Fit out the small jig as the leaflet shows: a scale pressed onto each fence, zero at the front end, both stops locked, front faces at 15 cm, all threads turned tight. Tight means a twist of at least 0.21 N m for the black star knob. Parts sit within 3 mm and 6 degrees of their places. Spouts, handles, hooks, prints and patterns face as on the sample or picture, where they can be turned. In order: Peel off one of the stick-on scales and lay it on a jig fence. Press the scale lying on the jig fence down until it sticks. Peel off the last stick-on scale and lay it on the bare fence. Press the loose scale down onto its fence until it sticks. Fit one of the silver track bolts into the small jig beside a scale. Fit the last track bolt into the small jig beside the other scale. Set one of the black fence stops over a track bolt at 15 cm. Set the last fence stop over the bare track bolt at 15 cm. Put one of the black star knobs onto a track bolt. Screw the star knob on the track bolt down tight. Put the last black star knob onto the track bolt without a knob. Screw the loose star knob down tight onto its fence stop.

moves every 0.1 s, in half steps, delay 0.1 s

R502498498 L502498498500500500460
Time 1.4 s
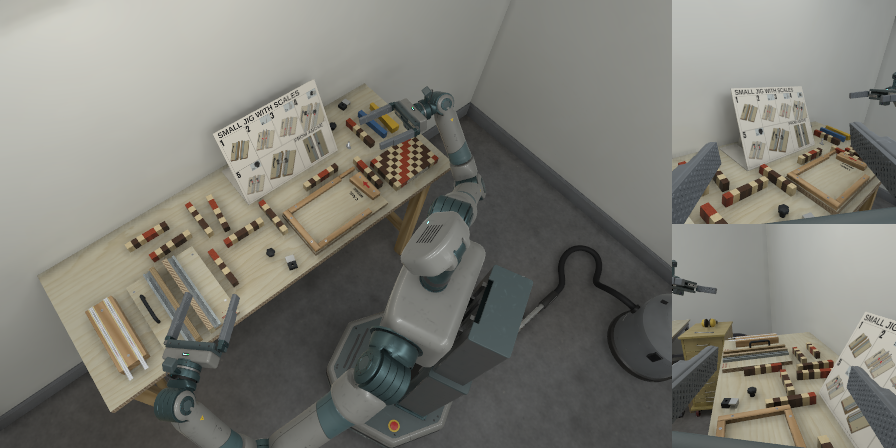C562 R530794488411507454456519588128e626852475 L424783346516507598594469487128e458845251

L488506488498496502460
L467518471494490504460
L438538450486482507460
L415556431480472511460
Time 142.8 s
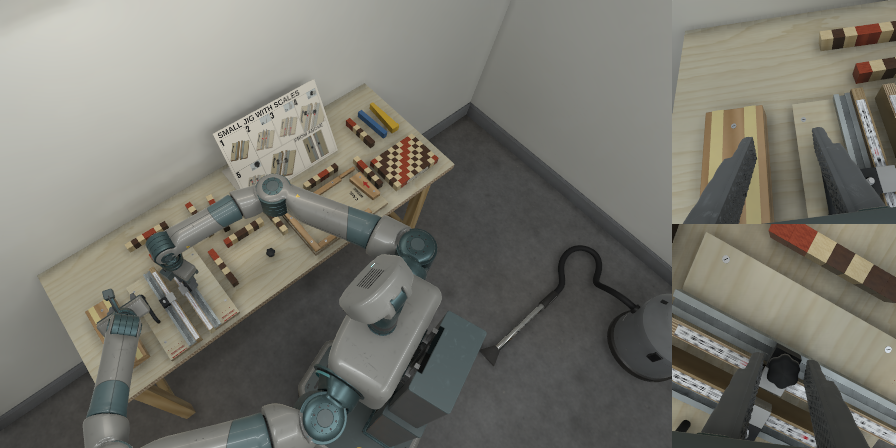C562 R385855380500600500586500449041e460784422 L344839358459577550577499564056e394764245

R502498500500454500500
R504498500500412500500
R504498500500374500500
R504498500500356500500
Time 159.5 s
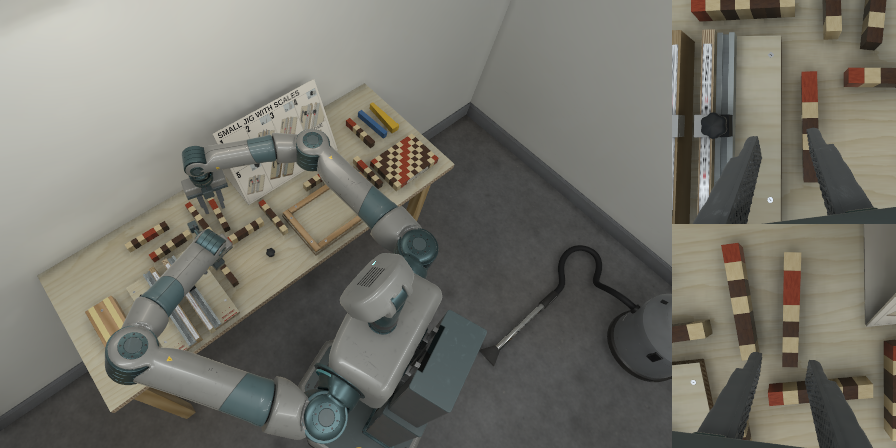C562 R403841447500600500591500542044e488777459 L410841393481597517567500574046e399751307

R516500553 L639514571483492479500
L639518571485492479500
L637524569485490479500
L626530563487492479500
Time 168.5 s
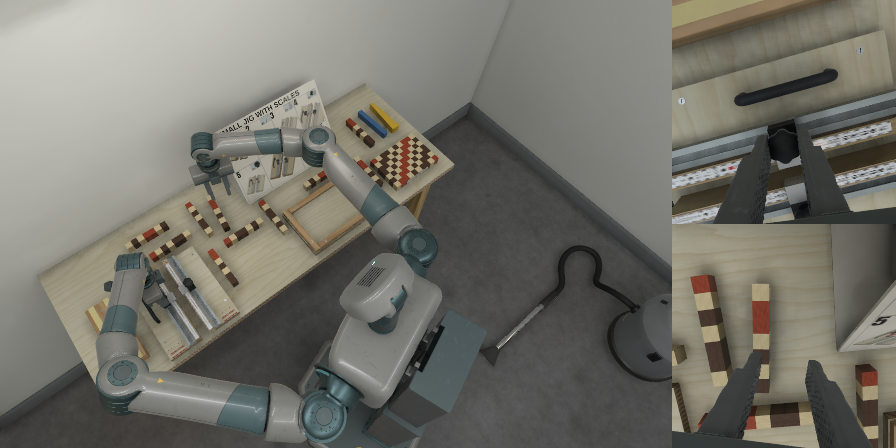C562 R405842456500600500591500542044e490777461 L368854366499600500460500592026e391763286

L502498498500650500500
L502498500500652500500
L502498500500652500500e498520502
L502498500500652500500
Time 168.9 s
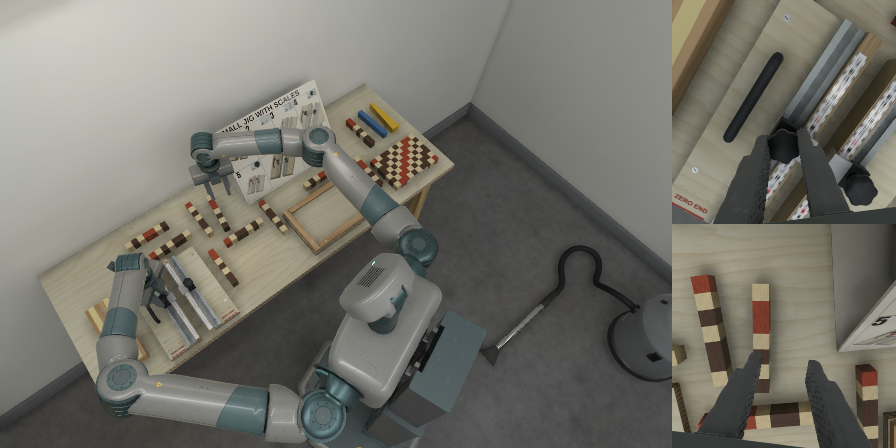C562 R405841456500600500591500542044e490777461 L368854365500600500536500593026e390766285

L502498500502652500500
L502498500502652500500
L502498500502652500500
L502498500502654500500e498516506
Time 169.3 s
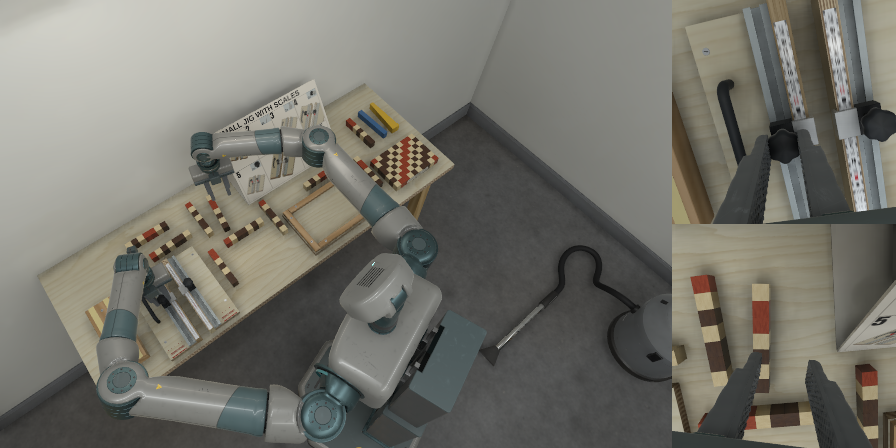C562 R405841456500600500591500542044e490777461 L368854365500600501591500541026e390769284

L502498500500654500500
L502498500500654500500
L502498500500652500500
L502498500502652500500
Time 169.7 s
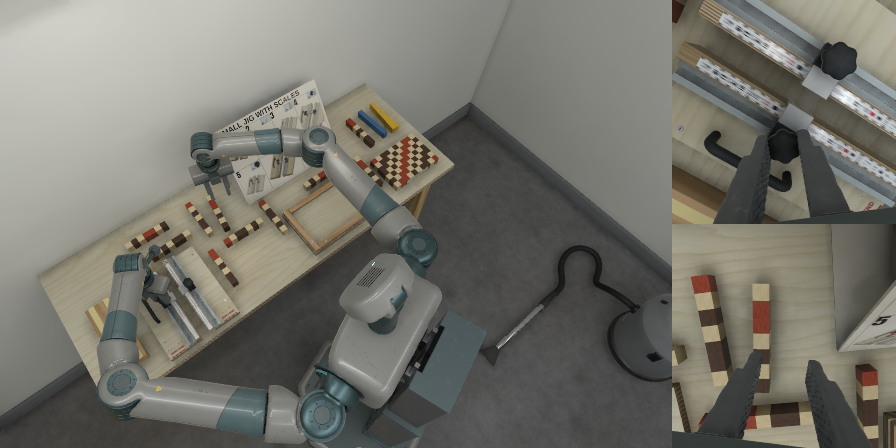C562 R405841456500600500591500542044e490777461 L368854365500600500593500463026e389770284

L502498500502652500500
L504498500502654500500e498516506
L504498500502654500500
L504498500500654500500
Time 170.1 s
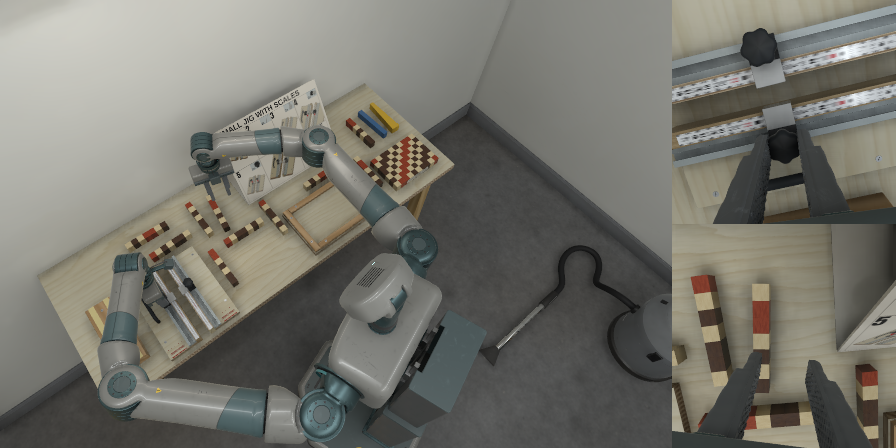C562 R404841456500600500591500542044e490777461 L367854366501600500539500408026e389772284

L504498500500654500500
L504498500500652500500
L504498500500652500500e500512510
L504498500500646500500
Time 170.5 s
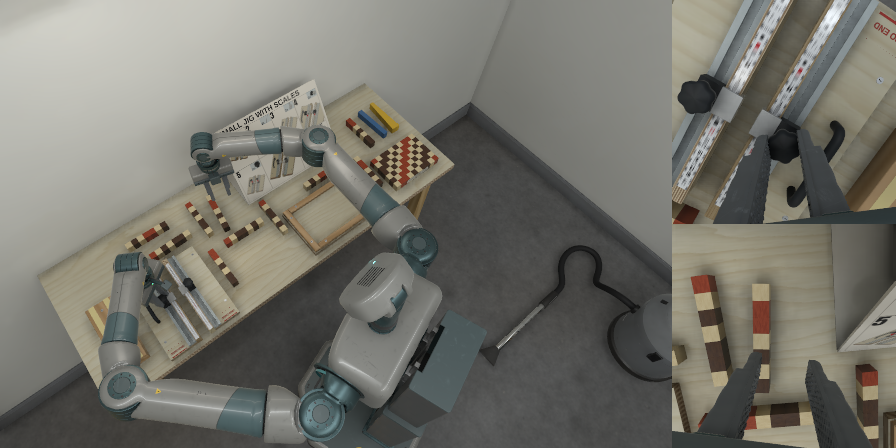C562 R404842456500600500591500542044e490777461 L368854366500600500461500408026e389774284

L504498500500610500500
hold
hold
hold
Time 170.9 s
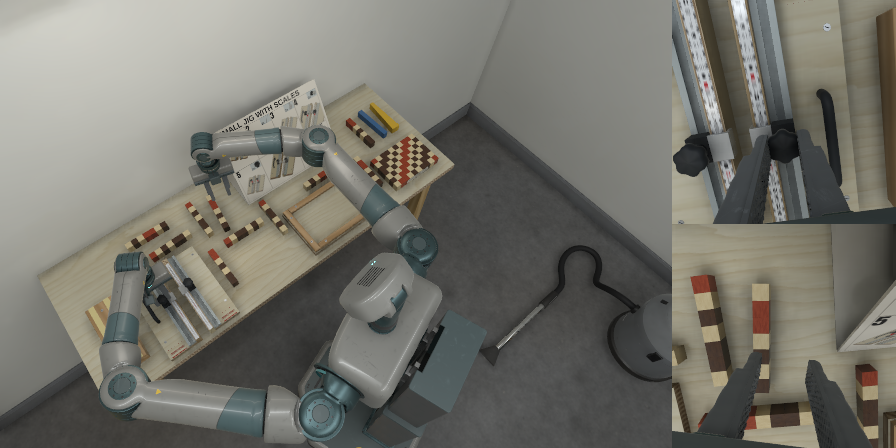C562 R405841456500600500591500542044e490777461 L368854366500600499418499442026e389775284

hold
L502498498
hold
L502498498500502498514
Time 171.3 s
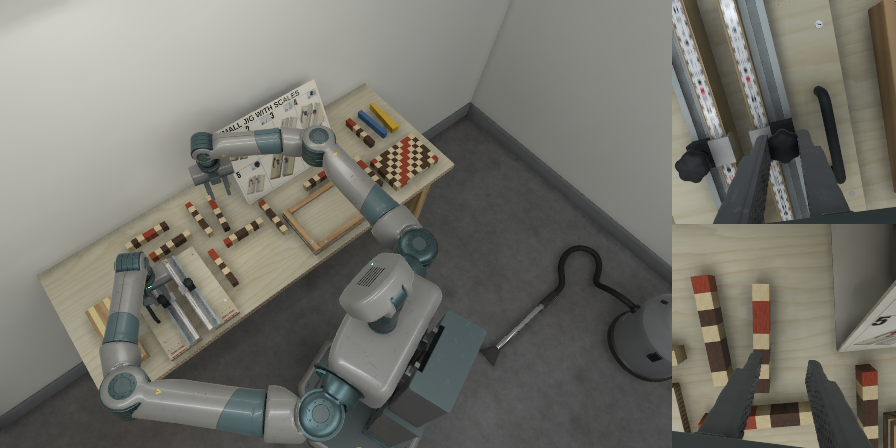C562 R405841456500600500591500542044e490777461 L368854366500600499417499444026e389775284

hold
hold
L502498500500500500500
L502498500500492500500
L502498498500454502500
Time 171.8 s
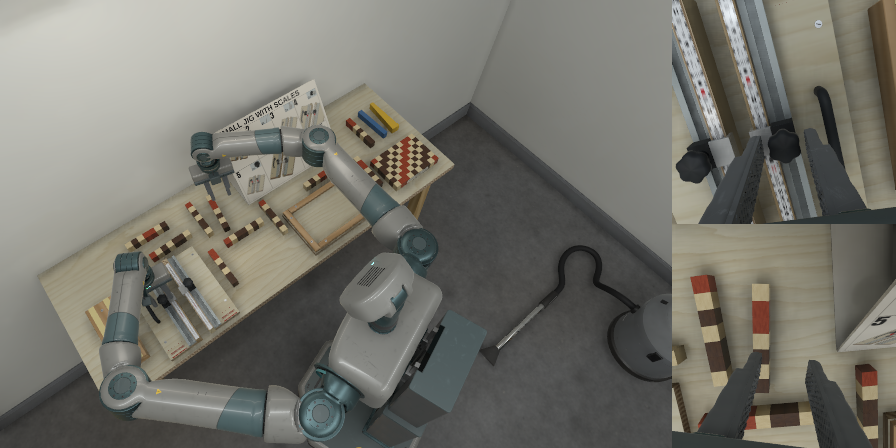C562 R405841456500600500591500542044e490777461 L368854366501600499417500445040e389775284

L502498498500412500500e502494506
L502498498500374500500
L502498500500356500500
L502498500500348500500
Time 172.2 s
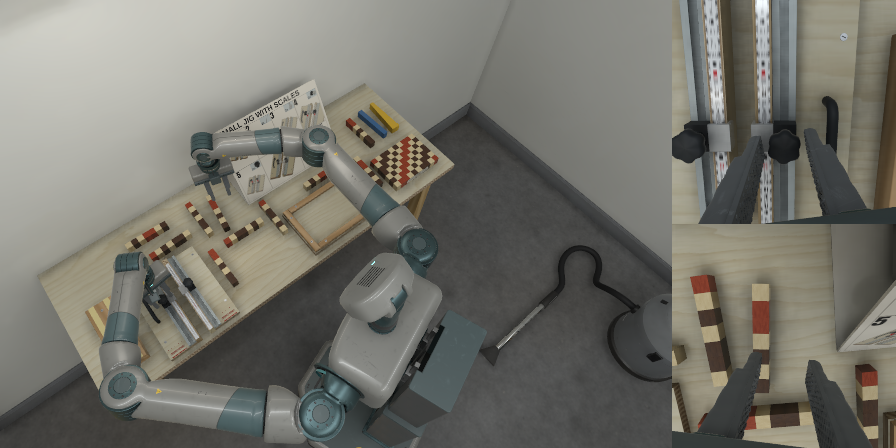C562 R405842456500600500591500542044e490777461 L368854366501600500447500415040e389774284

L502498498500346500500
L502498498500346500500
L502496498500346500500e502488506
L502498500500346500500
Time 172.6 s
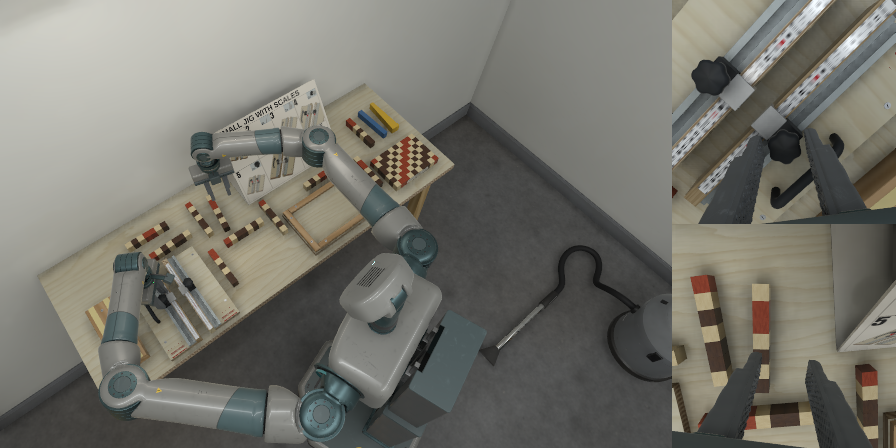C562 R405841456500600500591500542044e490777461 L368854366501600500524500403040e389773284

L502496500500344500500
L504498500500344500500
L502498498500344500500
L502498498500344500500
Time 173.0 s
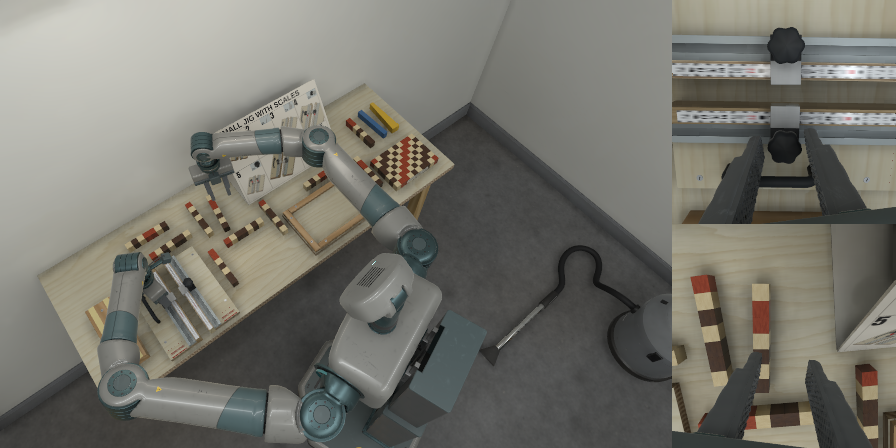C562 R405841456500600500591500542044e490777461 L368854366501600500587499450040e389770284

L502498498500346500500e502490510
L502498500500346500500
L502498500500346500500
L502498498500344500500
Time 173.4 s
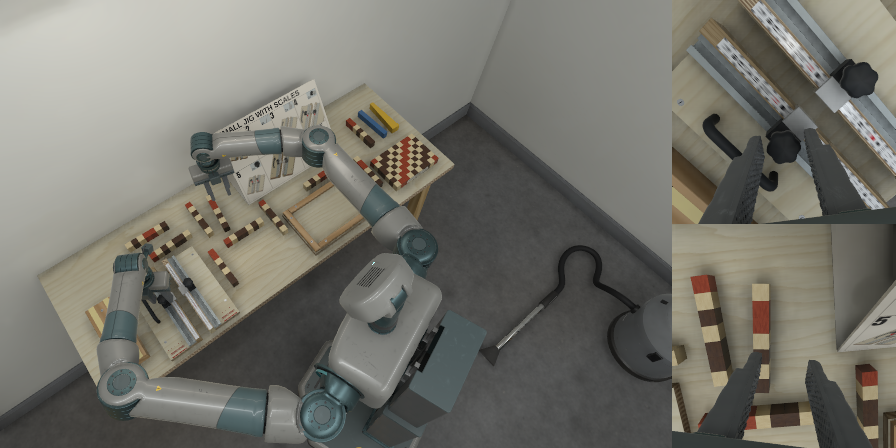C562 R405841456500600500591500542044e490777461 L368854366500600501596499528040e390768284

L502498500500344500500e504484512
L502498498500344500500
L502498498500344500500
L502498498500344500500
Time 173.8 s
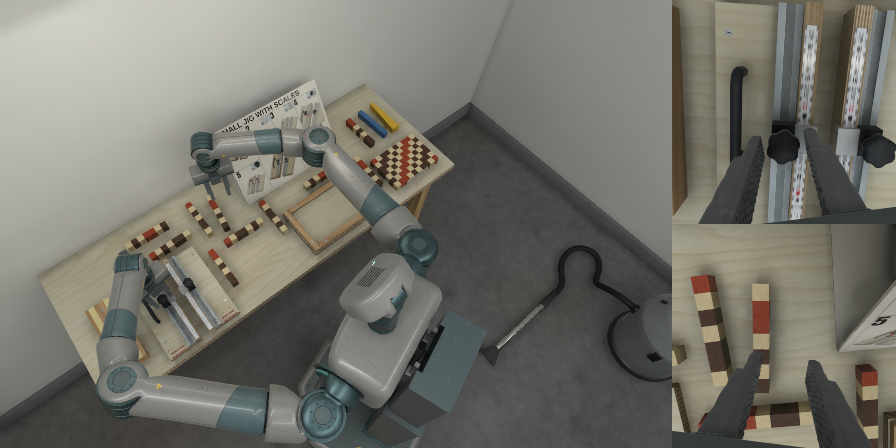C562 R405841456500600500591500542044e490777461 L368854366500600501546499589040e390766285

L502498500500346500500
L502496500498346500500
L502496498498346500500e505484520
L502496498500344500500
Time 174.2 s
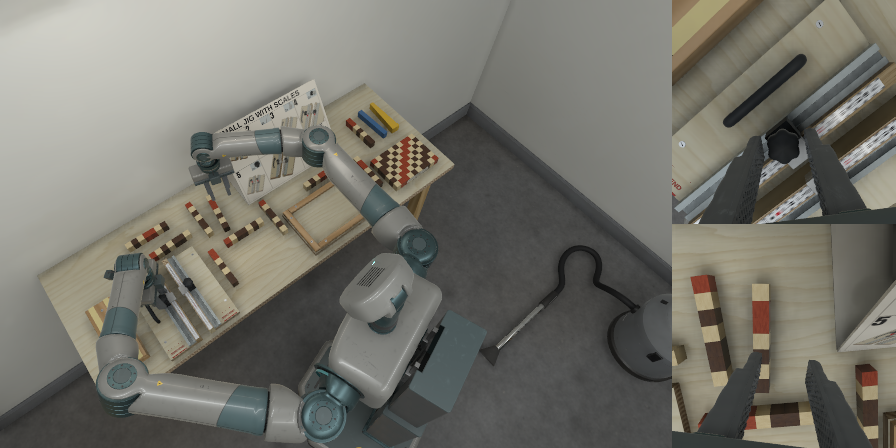C562 R405841456500600500591500542044e490777461 L368854366500600500467500595040e391763286

L502498498500352500500
L502498498500390500500
L502498498500434500500
L502498500500470500500
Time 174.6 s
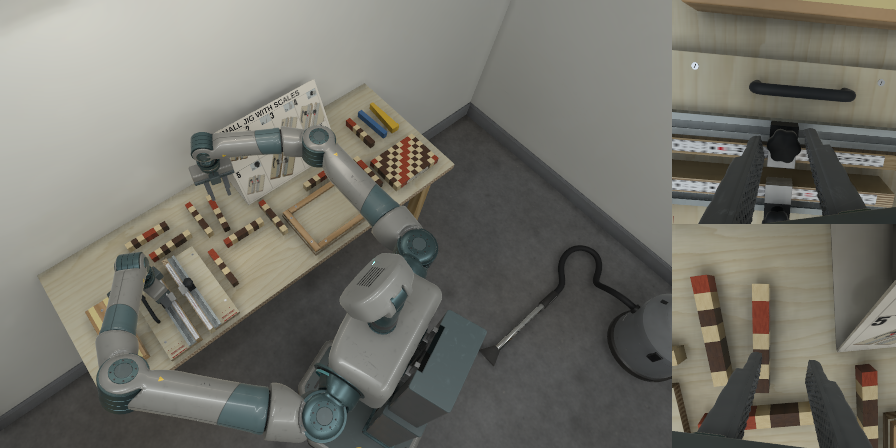C562 R405841456500600500591500542044e490777461 L368854366500600500414500550040e391761287

hold
hold
L502498498500500500493
L502498498500500500500
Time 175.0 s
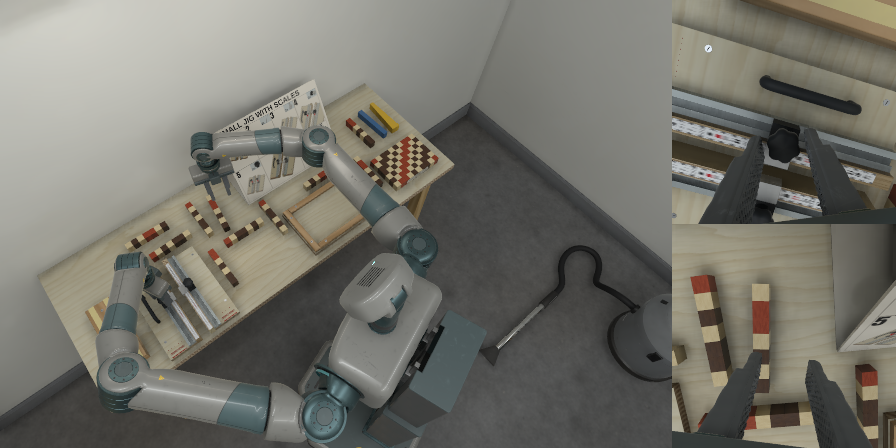C562 R405841456500600500591500542044e490777461 L368854366500600500410500543040e391760287

L502498498500500500493
hold
L502498498500500500493
hold
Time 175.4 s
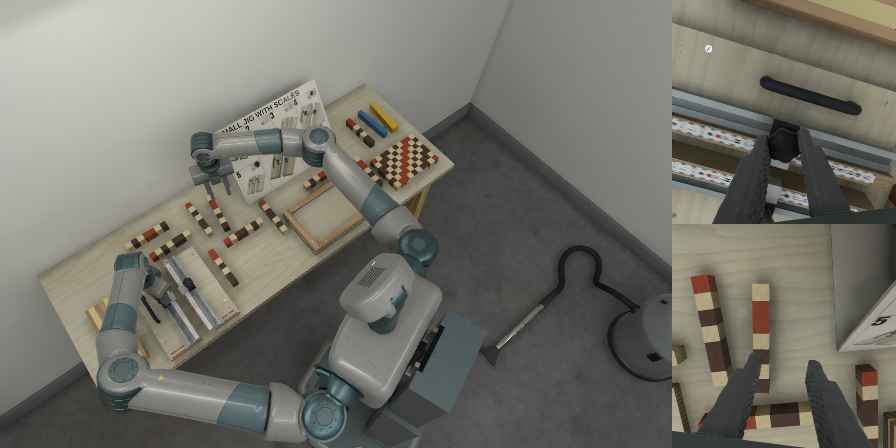C562 R405841456500600500591500542044e490777461 L368854366500600500410500543027e391761287

L502498498500508500500
L502498498500546500500
L502498500500590500500e498514506
L502498500500626500500
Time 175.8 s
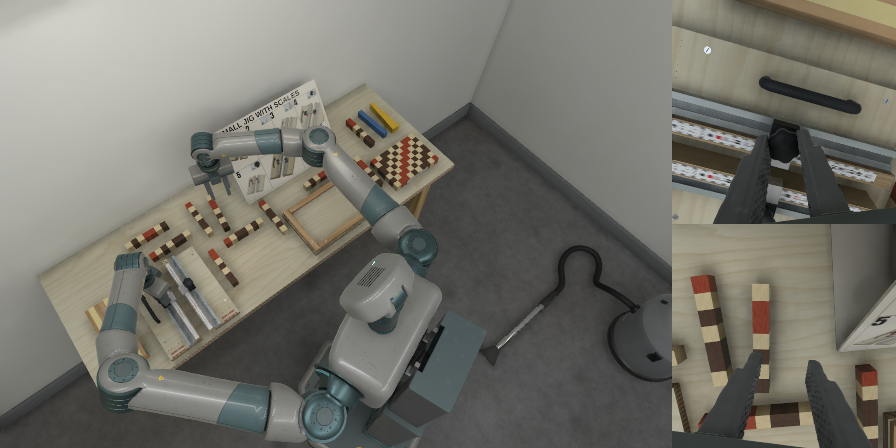C562 R405841456500600500591500542044e490777461 L368854366500600500415500552026e391761287

L502498500500644500500
L502498500502652502500
L502500500502654500500
L502500500502656500500
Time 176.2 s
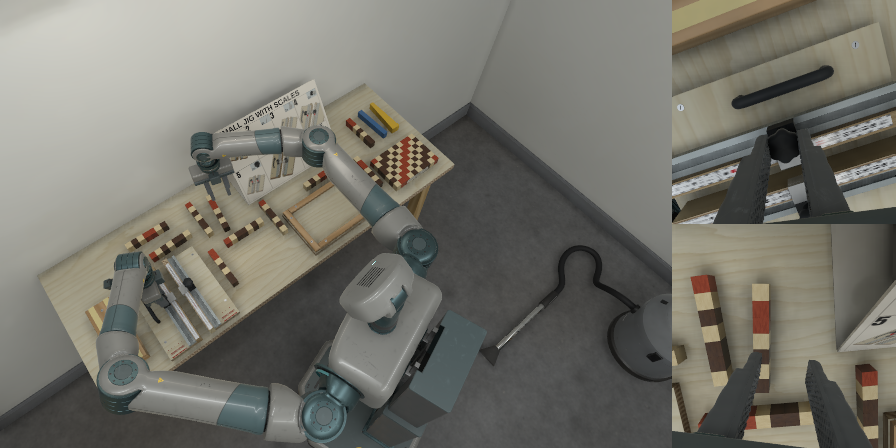C562 R405841456500600500591500542044e490777461 L368854366500600500471500596026e391764286

L502500500502656500500e496522502
L502500500502656500500
L502500500502656500500
L502500500502656500500
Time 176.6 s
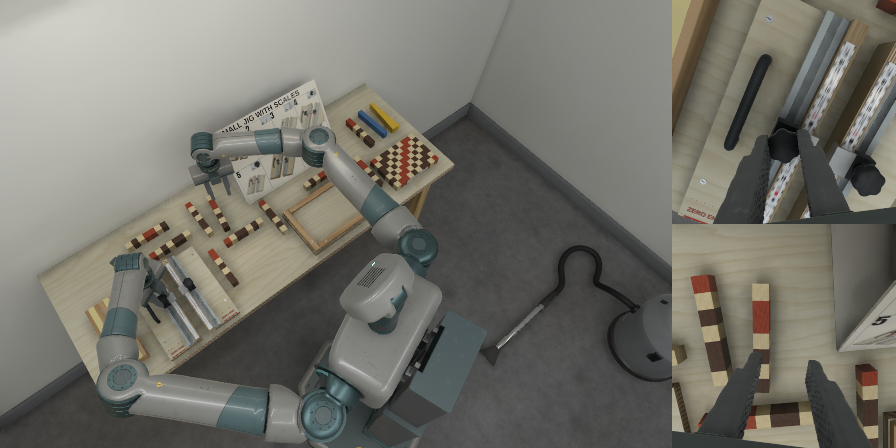C562 R405841456500600500591500542044e490777461 L368854366500600500549500587026e390767285

L502500500502656500500
L502500500502656500500
L502500500502656500500e498518504
L502500500502658500500
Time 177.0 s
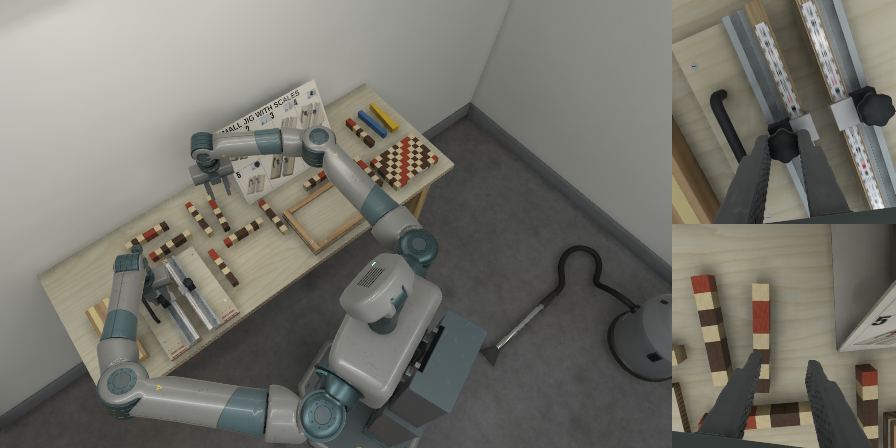C562 R405841456500600500591500542044e490777461 L368854365500600500597499524026e390770284

L504500500502658500500
L504500500502658500500
L504500500500656500500
L504500500500656500500e500514506
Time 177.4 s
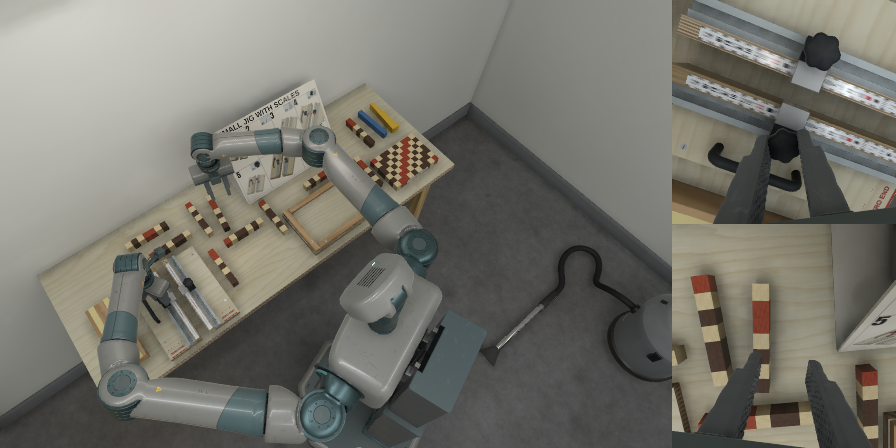C562 R405841456500600500591500542044e490777461 L367854365500600500584500446026e389771284

L504500500500656500500
L504500500500656500500
L504500500500656500500
L504500500500656498500
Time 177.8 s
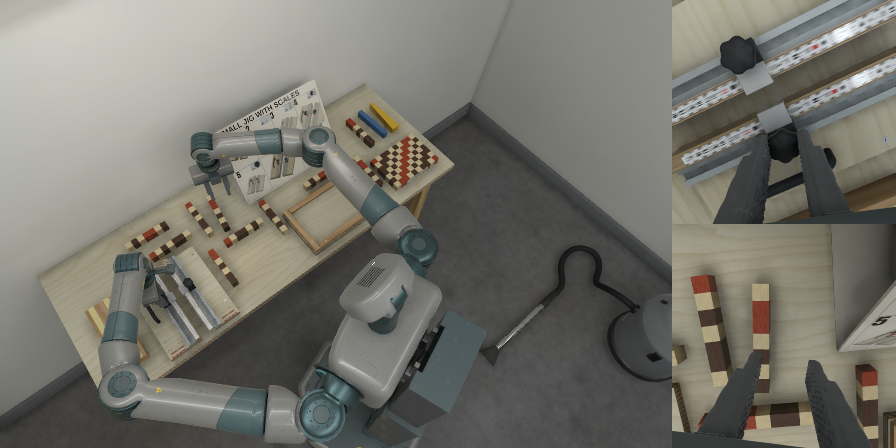C562 R405841456500600500591500542044e490777461 L367854366500600500519500402026e389773284

L504500500500656498500e500514508
L504500500500658498500
L504500498500650500500
L504500498500612500500
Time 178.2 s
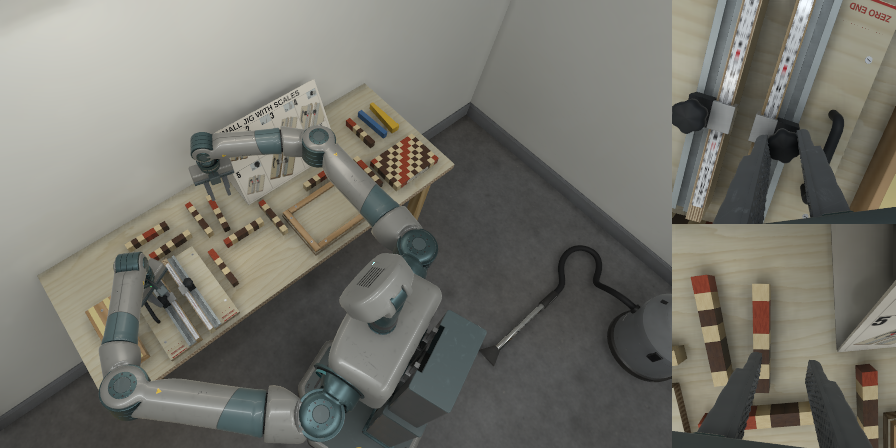C562 R405841456500600500591500542044e490777461 L367854366500600499441500419026e389774284

hold
L504500498500530498500
hold
hold
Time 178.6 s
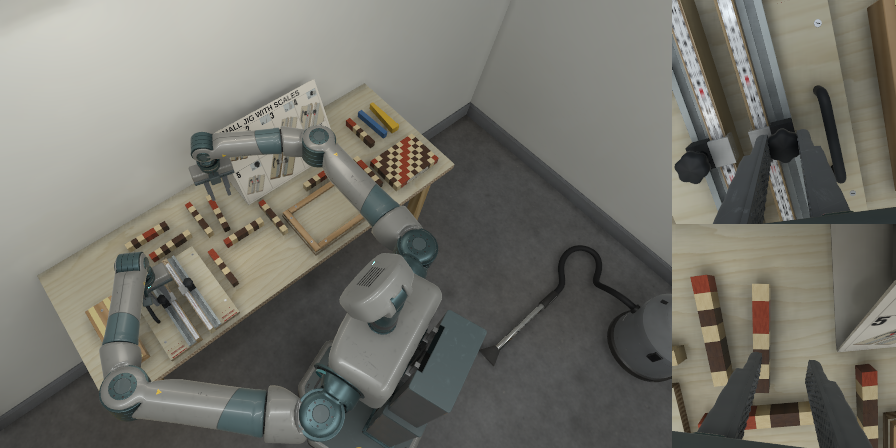C562 R405841456500600500591500542044e490777461 L367854366500600500415500447026e389775284

hold
hold
L504498498500500500514
hold
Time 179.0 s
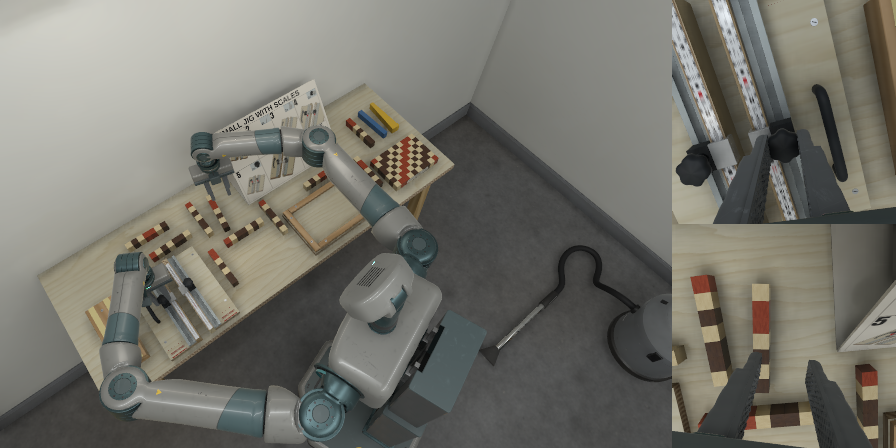C562 R405841456500600500591500542044e490777461 L368854366500600500415500448034e389775284

hold
hold
L502498500500492500500
L502498500500454500500
L502498500500410500500e502494508
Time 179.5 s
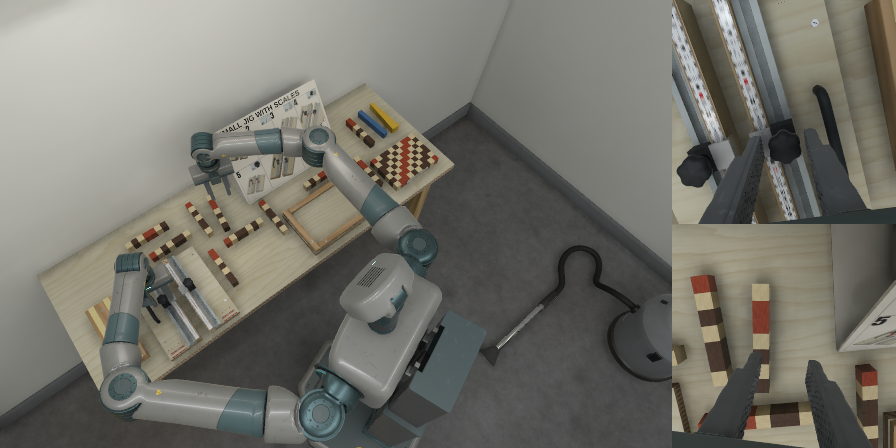C562 R405841456500600500591500542044e490777461 L368854366500600500416500446040e389775284

L502498498500374500500
L502498498500356500500
L502498498500350500500
L502498498500346500500
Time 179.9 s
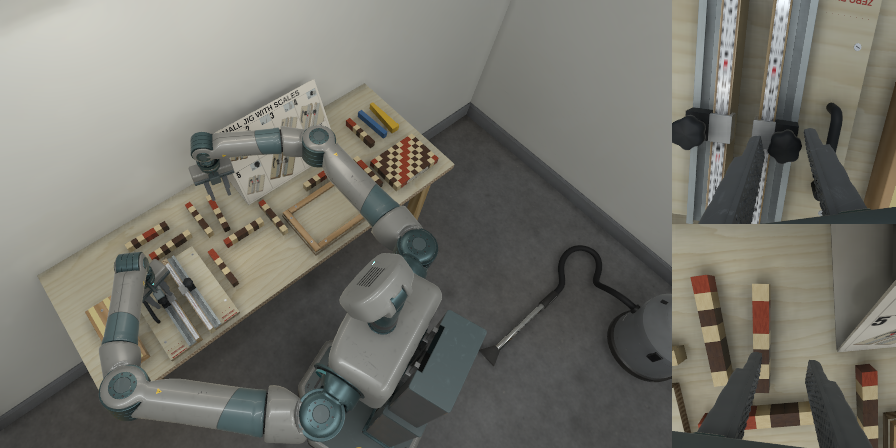C562 R405841456500600500591500542044e490777461 L368854366500600500462500408040e389774284

L502498500500344500500e502492508
L502498500500344500500
L502498500500344500500
L502498500500346500500
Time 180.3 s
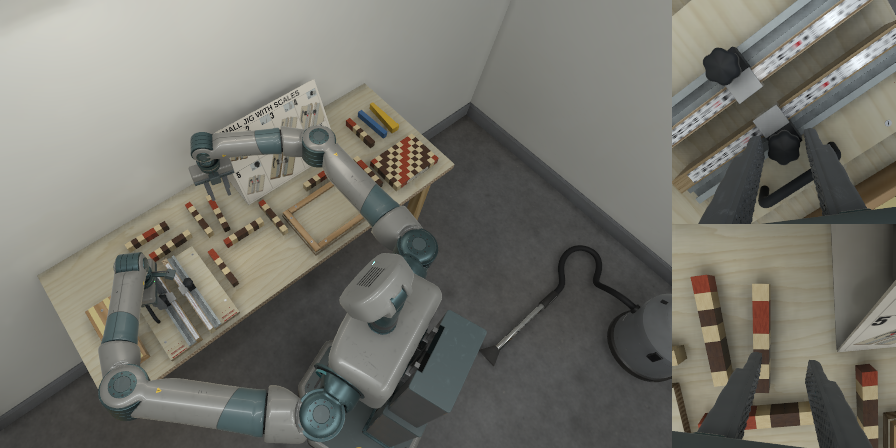C562 R405841456500600500591500542044e490777461 L368854366501600500540500408040e389772284

L502498498500346500500
L502498498500346500500e502490508
L502498498500344500500
L502498500500344500500
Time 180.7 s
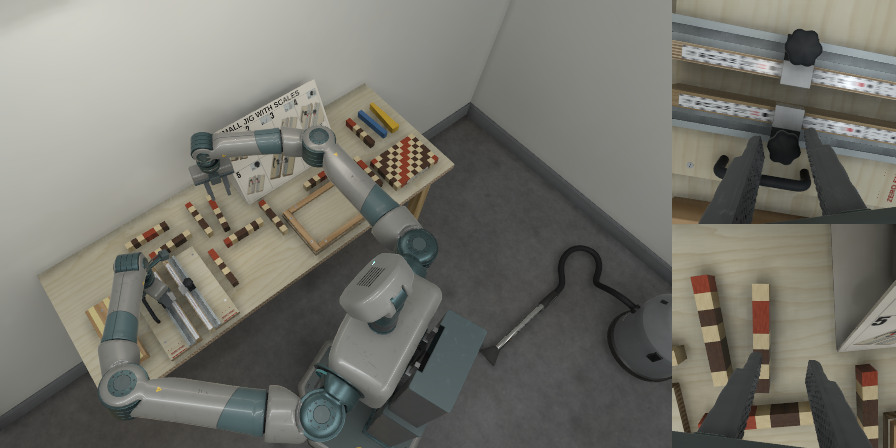C562 R405841456500600500591500542044e490777461 L368854366501600500594499465040e389770284

L502496500500344500500
L502496500500344502500e504484508
L502498498500346502500
L502498498500346500500
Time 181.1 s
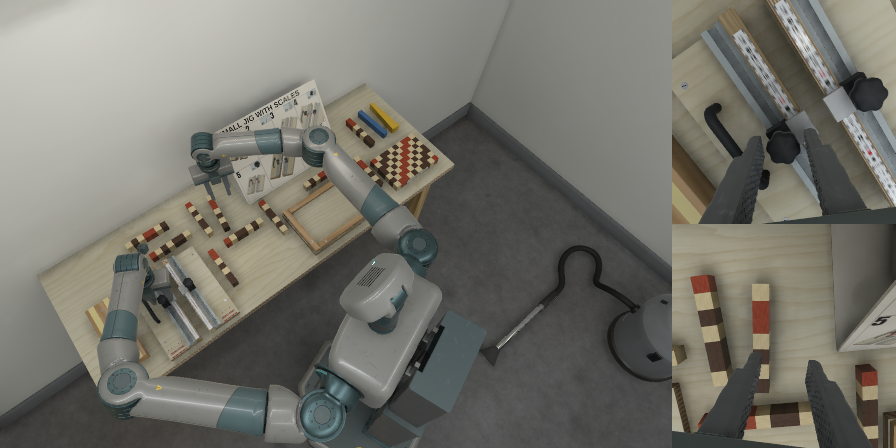C562 R405841456500600500591500542044e490777461 L368854366500600500590500544040e390768285

L502498498500346500500
L502498498500344500500
L502498500500344500500e503486514
L502498500500344500500
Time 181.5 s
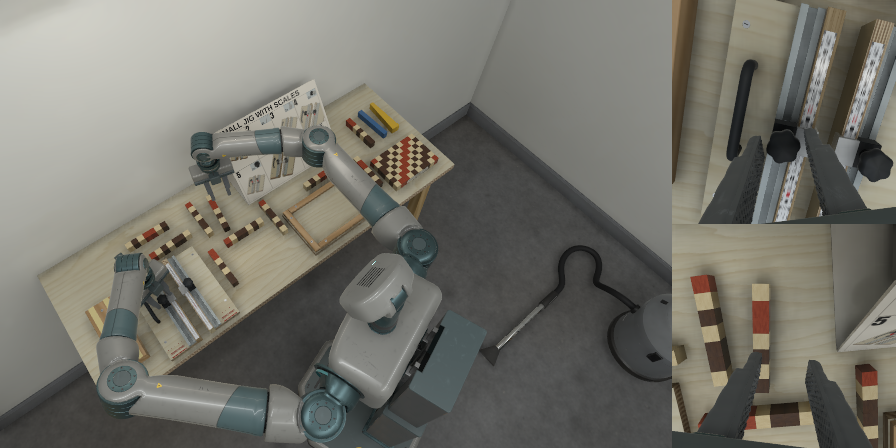C562 R405841456500600500591500542044e490777461 L368854366500600500530500595040e390766285

L502496500500344500500
L502496498500344500500
L500498498500346500500e505482516
L502498498500352500500
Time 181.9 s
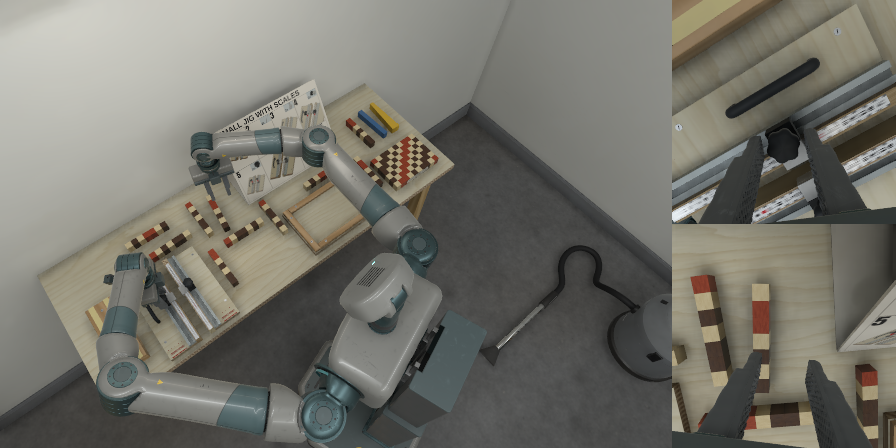C562 R405841456500600500591500542044e490777461 L368854366500600500452500588040e391763286

L502498498500390500500
hold
L502498500500470500500
hold
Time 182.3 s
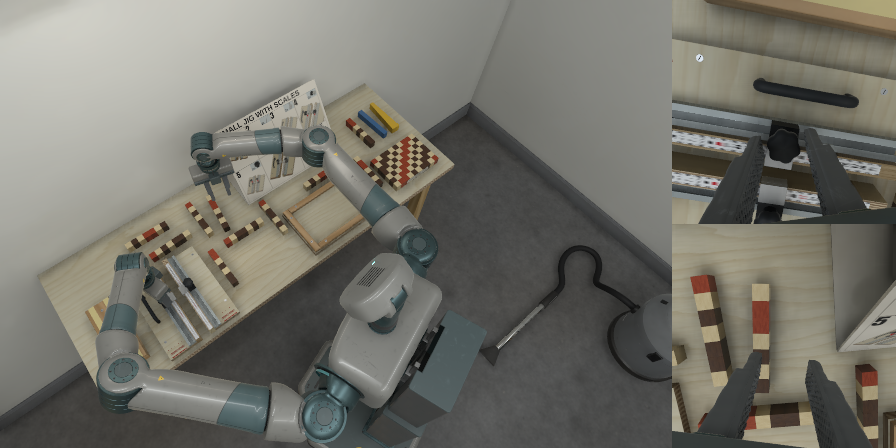C562 R405841456500600500591500542044e490777461 L368854366500600500413500549040e391760287

hold
L502498498500500500493
hold
L502498498500500500493
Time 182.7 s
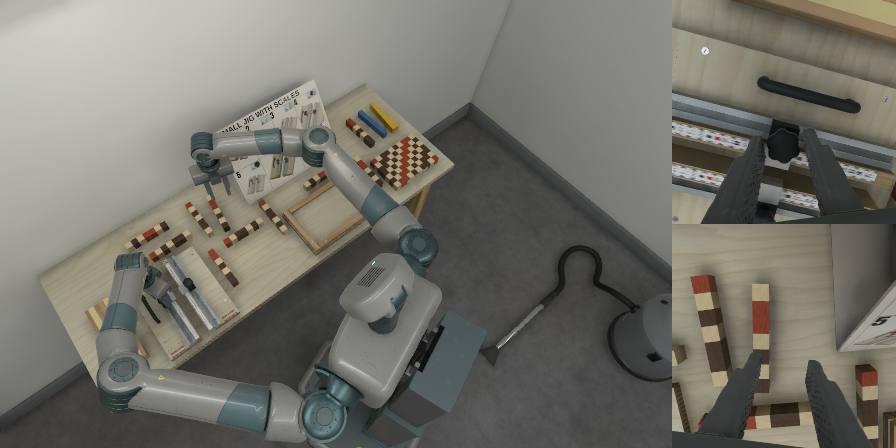C562 R405841456500600500591500542044e490777461 L368854366500600500411500546033e391760287

hold
L502498498500500500493
hold
L502498498500508500500
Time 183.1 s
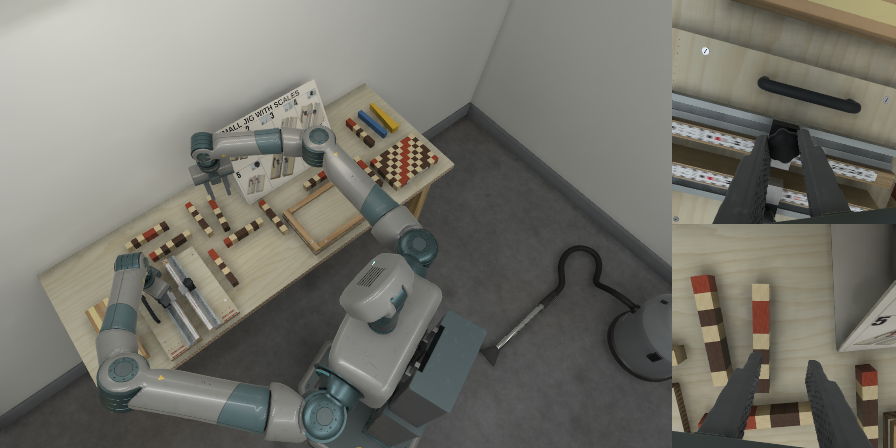C562 R405841456500600500591500542044e490777461 L368854366500600500411500546026e391760287

L502498498500544500500
L502498498500588500500
L502498498500624500500
L502498498500644502500
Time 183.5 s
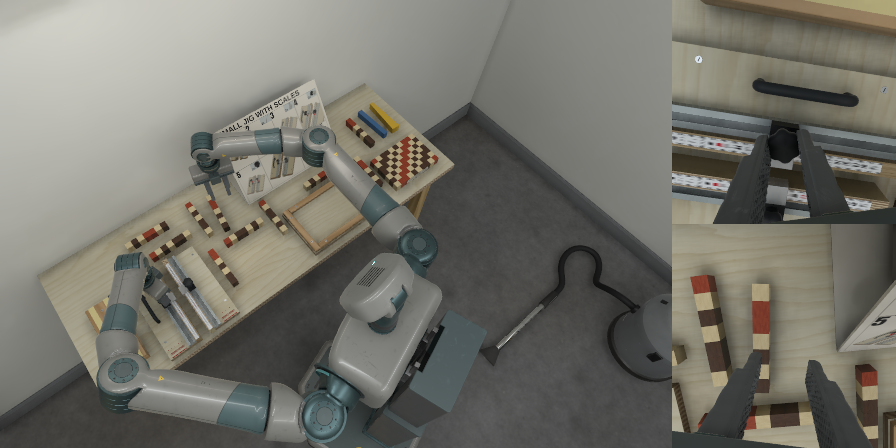C562 R405841456500600500591500542044e490777461 L368854366500600500425500566026e391762287

L502498500500652502500
L502498500500654500500
L502498500500654500500e498518502
L502498500502654500500
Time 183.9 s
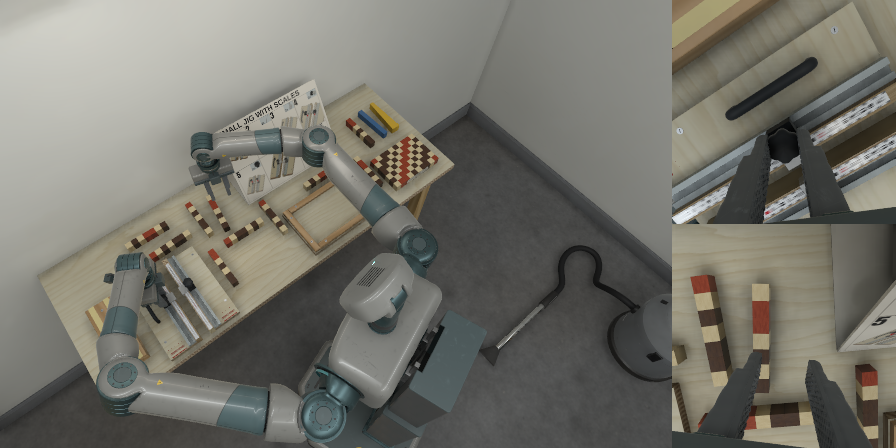C562 R405841456500600500591500542044e490777461 L368854366500600500493500600026e390765286

L502498500502654500500
L502498500502656500500
L502498500502656500500
L502498500502656500500
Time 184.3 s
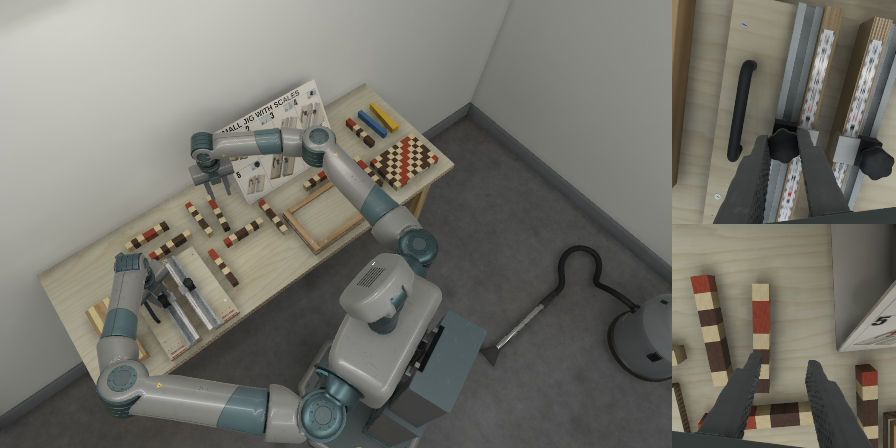C562 R405841456500600500591500542044e490777461 L368854366500600500567500574026e390768285

L502498500502654500500e498518502
L502500500502654500500
L502500500502654500500
L504500500502656500500
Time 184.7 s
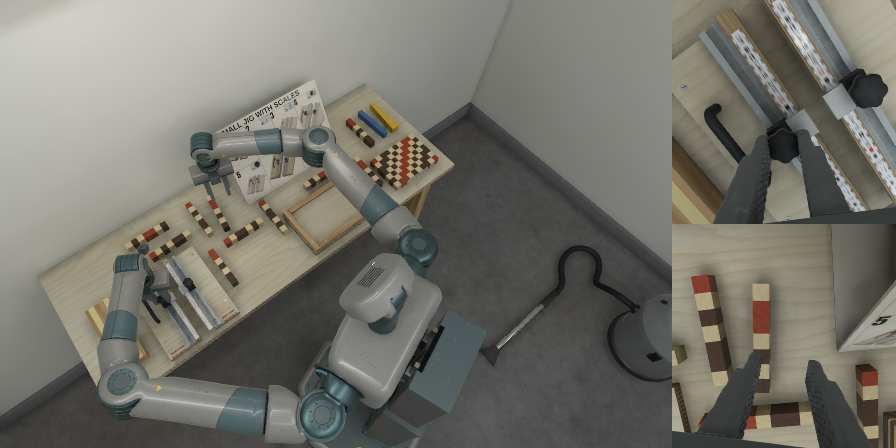C562 R405841456500600500591500542044e490777461 L368854365501600500600499503026e389770284

L504498500502656500500
L504498500500656500500e500514506
L504498500500656500500
L504498500500654500500
